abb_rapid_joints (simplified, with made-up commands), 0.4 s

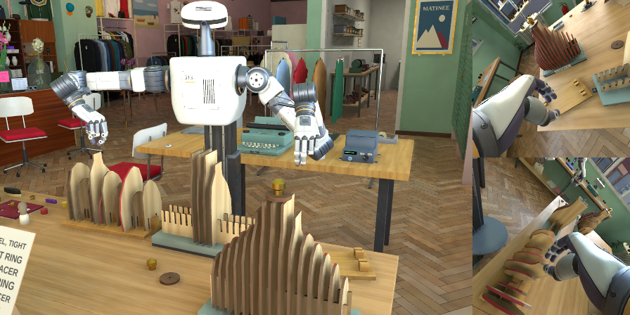R joints 82 79 -82 112 120 -71 -60, 423 -295 313, 0 0 -100, 4 100 -1, 11, tips 15 34 125, 23 60 125, 6 60 125, -10 40 67, -22 39 60. L joints 4 43 26 125 44 -100 14, 440 440 293, 0 0 -100, -98 -17 0, 23, tips 15 -28 124, 23 -66 126, 6 -66 125, -10 -40 66, -21 -39 59. Torso joints 768. Base. Camera 1703 600 637, -93 -27 -26, -28 96 -1
T_ROB_R: MoveAbsJ [82.4,78.9,-81.5,111.7,120.2,-71.3,-59.6], v10, fine, tool0;
T_ROB_R: g_MoveTo 11.1;
T_ROB_R: Set_thumb [15.1,33.7,124.7];
T_ROB_R: Set_index [23.4,60.0,125.5];
T_ROB_R: Set_middle [6.2,59.6,125.5];
T_ROB_R: Set_ring [-9.8,40.2,66.5];
T_ROB_R: Set_little [-21.7,39.2,59.9];
T_ROB_L: MoveAbsJ [3.7,42.8,26.2,125.2,43.7,-100.2,14.5], v10, fine, tool0;
T_ROB_L: g_MoveTo 22.7;
T_ROB_L: Set_thumb [14.8,-28.0,124.5];
T_ROB_L: Set_index [23.4,-65.6,125.7];
T_ROB_L: Set_middle [6.1,-65.7,125.1];
T_ROB_L: Set_ring [-10.0,-40.2,65.9];
T_ROB_L: Set_little [-21.3,-39.3,59.1];
Set_torso [768.2];
Set_base [0.0,0.0,0.0];

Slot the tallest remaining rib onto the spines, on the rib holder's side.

T_ROB_R: MoveAbsJ [81.2,78.8,-82.1,111.8,119.5,-70.0,-60.2], v20, fine, tool0;
T_ROB_R: g_MoveTo 15.2;
T_ROB_R: Set_thumb [15.1,30.7,124.7];
T_ROB_R: Set_index [23.4,63.0,125.5];
T_ROB_R: Set_middle [6.2,63.6,125.5];
T_ROB_R: Set_ring [-9.8,40.2,66.6];
T_ROB_R: Set_little [-21.3,39.5,59.2];
T_ROB_L: MoveAbsJ [3.8,42.9,26.2,125.2,43.7,-100.2,14.5], v10, fine, tool0;
T_ROB_L: g_MoveTo 22.9;
T_ROB_L: Set_thumb [14.8,-27.0,124.6];
T_ROB_L: Set_index [22.7,-65.7,125.7];
T_ROB_L: Set_middle [6.1,-65.8,125.0];
T_ROB_L: Set_ring [-10.5,-39.8,66.7];
T_ROB_L: Set_little [-21.1,-39.3,59.0];
